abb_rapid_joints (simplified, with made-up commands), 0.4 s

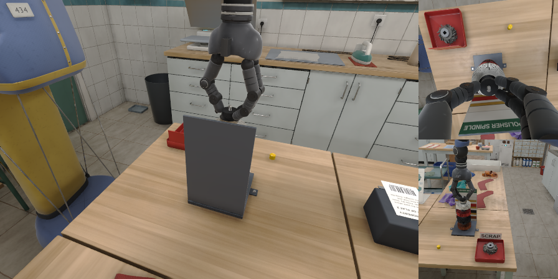R joints 109 32 -111 80 -83 17 152, 898 -263 250, -1 0 -100, 96 -27 0, 28, tips 0 -27 176, 15 22 177, -15 26 177. Torso joints 700. Camera 951 -726 460, -18 82 -54, 98 22 1
MoveAbsJ [108.8,32.2,-110.8,79.8,-82.8,17.2,151.7], v10, fine, tool0;
g_MoveTo 28.3;
Set_thumb [0.0,-26.9,175.9];
Set_index [15.2,22.3,176.5];
Set_middle [-15.2,25.5,177.5];
Set_torso [699.6];

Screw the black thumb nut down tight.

MoveAbsJ [110.9,31.6,-114.8,80.5,-80.0,19.3,115.2], v40, fine, tool0;
g_MoveTo 35.9;
Set_thumb [0.0,-30.3,176.0];
Set_index [15.2,26.9,176.6];
Set_middle [-15.2,29.0,177.5];
